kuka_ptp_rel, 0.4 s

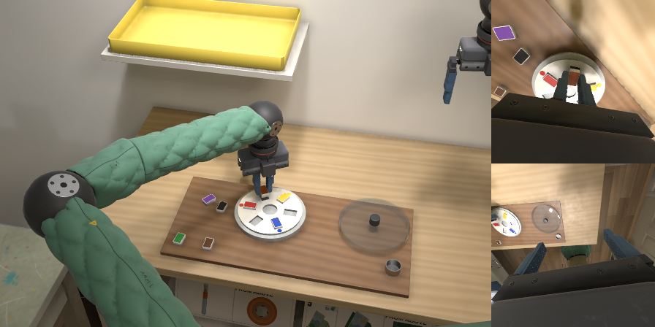R joints 123 35 -93 93 -63 104 -119, 739 -114 387, 0 0 -100, 0 -100 0, 110. L joints 117 49 -121 100 105 -78 66, 800 311 60, 0 0 -100, 36 -93 0, 18. Torso joints 466. Camera -256 251 1096, 74 7 -67, 7 -100 -2

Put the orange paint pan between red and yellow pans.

L: PTP_REL {A1 -0.45, A2 0.01, A3 -0.03, A4 0.07, A5 -0.33, A6 0.35, A7 0.12}
L: GRIP(15.6)
